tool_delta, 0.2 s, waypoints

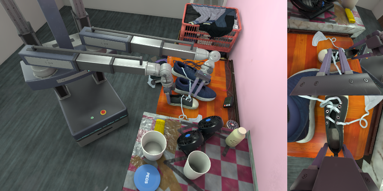R 160 880 644, 20 98 -5, -25 0 -97, 48. L 284 807 625, -45 67 -59, -89 -35 28, 22. Camera 912, -1 80 61, 100 1 0

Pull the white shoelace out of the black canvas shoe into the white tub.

R500501500500500500491 L504498504500500500500
